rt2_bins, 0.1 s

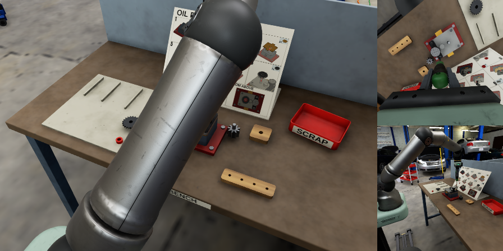R 635 30 246, 0 0 -100, 45 90 0, 33. Camera -47 -217 741, 64 31 -70, 43 -90 -1

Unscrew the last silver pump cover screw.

0 128 128 128 128 129 171 255
